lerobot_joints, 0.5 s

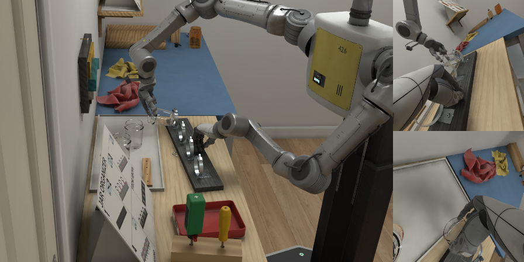R joints 76 75 -118 68 -74 63 -89, 530 -554 85, -21 42 -88, -9 -91 -41, 39, tips 12 12 134, 17 86 135, 7 48 67, -11 46 60. L joints 36 -1 -77 90 13 -46 26, 417 -306 33, 9 -25 -96, -31 91 -27, 0, tips 19 -55 131, 24 -62 136, 6 -48 132, -11 -55 131. Torso joints 817. Camera 1207 1177 968, -41 -79 -46, -90 43 6
{"right_j1.pos": 76.2, "right_j2.pos": 75.4, "right_j3.pos": -117.6, "right_j4.pos": 68.2, "right_j5.pos": -74.1, "right_j6.pos": 62.8, "right_j7.pos": -89.0, "right_grip.pos": 37, "right_thumb_x.pos": 12.3, "right_thumb_y.pos": 12.0, "right_thumb_z.pos": 134.0, "right_index_x.pos": 17.3, "right_index_y.pos": 85.9, "right_index_z.pos": 135.4, "right_middle_x.pos": 6.6, "right_middle_y.pos": 48.2, "right_middle_z.pos": 67.3, "right_ring_x.pos": -10.8, "right_ring_y.pos": 46.2, "right_ring_z.pos": 60.1, "left_j1.pos": 36.1, "left_j2.pos": -0.9, "left_j3.pos": -77.0, "left_j4.pos": 90.1, "left_j5.pos": 12.9, "left_j6.pos": -46.1, "left_j7.pos": 26.5, "left_grip.pos": 0, "left_thumb_x.pos": 19.4, "left_thumb_y.pos": -54.6, "left_thumb_z.pos": 131.5, "left_index_x.pos": 24.1, "left_index_y.pos": -62.2, "left_index_z.pos": 136.4, "left_middle_x.pos": 5.6, "left_middle_y.pos": -48.1, "left_middle_z.pos": 131.6, "left_ring_x.pos": -11.4, "left_ring_y.pos": -55.1, "left_ring_z.pos": 131.2, "t1.pos": 817.0}

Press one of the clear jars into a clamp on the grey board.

{"right_j1.pos": 75.5, "right_j2.pos": 74.2, "right_j3.pos": -117.6, "right_j4.pos": 65.9, "right_j5.pos": -71.9, "right_j6.pos": 67.1, "right_j7.pos": -91.7, "right_grip.pos": 23, "right_thumb_x.pos": 15.3, "right_thumb_y.pos": 44.0, "right_thumb_z.pos": 128.0, "right_index_x.pos": 19.5, "right_index_y.pos": 56.7, "right_index_z.pos": 128.4, "right_middle_x.pos": 6.6, "right_middle_y.pos": 48.3, "right_middle_z.pos": 67.2, "right_ring_x.pos": -10.8, "right_ring_y.pos": 45.9, "right_ring_z.pos": 60.2, "left_j1.pos": 36.0, "left_j2.pos": -1.0, "left_j3.pos": -77.1, "left_j4.pos": 89.4, "left_j5.pos": 13.0, "left_j6.pos": -45.9, "left_j7.pos": 26.4, "left_grip.pos": 0, "left_thumb_x.pos": 21.2, "left_thumb_y.pos": -75.4, "left_thumb_z.pos": 120.3, "left_index_x.pos": 21.4, "left_index_y.pos": -42.3, "left_index_z.pos": 128.0, "left_middle_x.pos": 5.6, "left_middle_y.pos": -46.7, "left_middle_z.pos": 131.1, "left_ring_x.pos": -11.4, "left_ring_y.pos": -55.1, "left_ring_z.pos": 131.2, "t1.pos": 816.7}
